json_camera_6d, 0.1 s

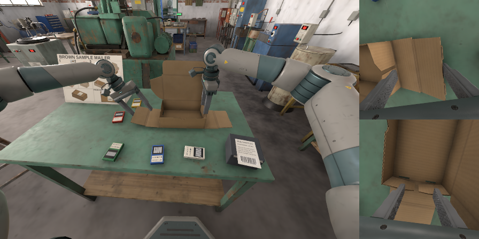R 136 -68 654, 0 72 69, -3 -69 72, 65. L -209 -44 670, 44 66 61, -90 32 30, 101. Base. Head 1 43. Camera 483, 0 -73 -69
{"right": {"position": [0.136, -0.068, 0.654], "rotation": [-1.000, 0.017, -0.023, -0.028, -0.693, 0.721], "gripper": 0.065}, "left": {"position": [-0.209, -0.044, 0.670], "rotation": [-0.002, 0.684, -0.729, -0.897, 0.320, 0.303], "gripper": 0.101}, "base": [0.000, 0.000, 0.000], "head": [0.016, 0.754]}

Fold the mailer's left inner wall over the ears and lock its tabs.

{"right": {"position": [0.132, -0.057, 0.663], "rotation": [-1.000, 0.017, -0.022, -0.028, -0.683, 0.730], "gripper": 0.066}, "left": {"position": [-0.186, -0.049, 0.666], "rotation": [-0.002, 0.684, -0.730, -0.889, 0.333, 0.315], "gripper": 0.100}, "base": [0.000, 0.000, 0.000], "head": [0.016, 0.754]}
